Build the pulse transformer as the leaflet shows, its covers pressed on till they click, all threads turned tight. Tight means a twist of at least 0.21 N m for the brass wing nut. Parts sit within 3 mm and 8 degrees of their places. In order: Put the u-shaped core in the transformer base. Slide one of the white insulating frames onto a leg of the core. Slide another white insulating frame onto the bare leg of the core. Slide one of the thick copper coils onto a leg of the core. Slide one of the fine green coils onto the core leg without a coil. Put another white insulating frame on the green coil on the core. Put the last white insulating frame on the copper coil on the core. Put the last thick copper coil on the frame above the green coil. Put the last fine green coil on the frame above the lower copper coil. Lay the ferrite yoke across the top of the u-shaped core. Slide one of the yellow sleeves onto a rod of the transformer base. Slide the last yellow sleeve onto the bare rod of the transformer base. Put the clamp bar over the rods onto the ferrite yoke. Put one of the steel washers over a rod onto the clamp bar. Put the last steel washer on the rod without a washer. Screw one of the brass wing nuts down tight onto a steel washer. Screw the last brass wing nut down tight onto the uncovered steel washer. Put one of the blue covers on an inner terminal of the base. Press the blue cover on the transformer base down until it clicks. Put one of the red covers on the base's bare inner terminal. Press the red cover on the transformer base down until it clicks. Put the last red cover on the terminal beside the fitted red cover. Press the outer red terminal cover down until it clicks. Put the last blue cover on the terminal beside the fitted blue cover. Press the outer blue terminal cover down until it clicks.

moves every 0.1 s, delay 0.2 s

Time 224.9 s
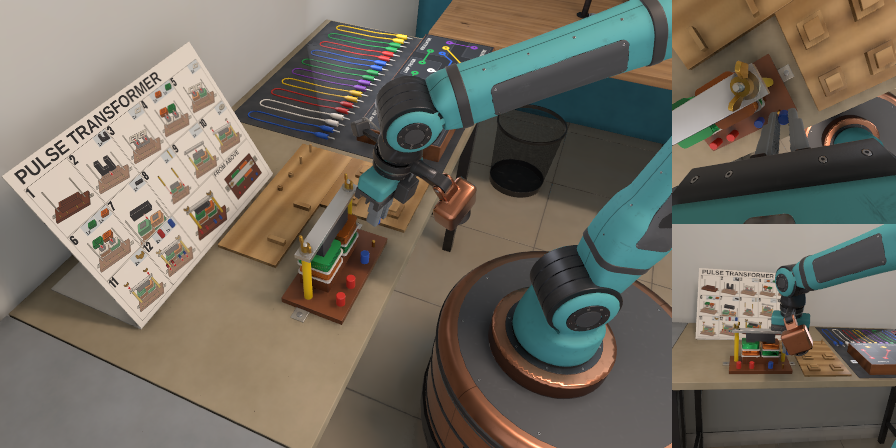C545 R517670418486598512564500577013

hold
hold
hold
R500500500
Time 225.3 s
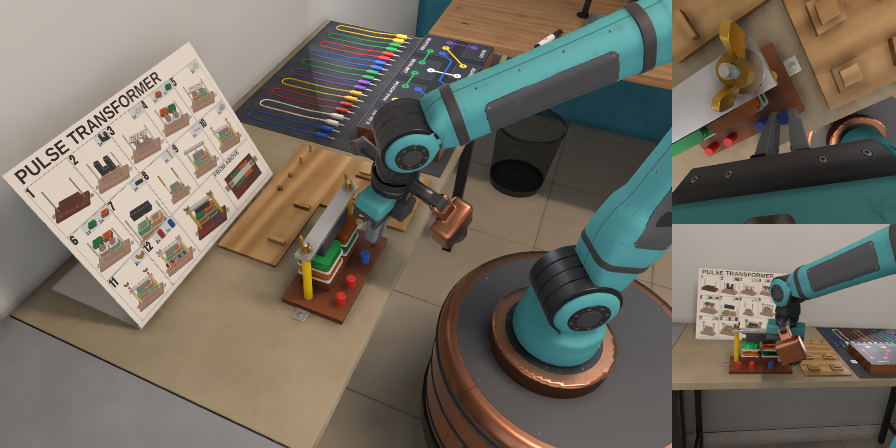C545 R516675416486598511564500577013

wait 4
R500500500
R500502500
R500504500
R501505500
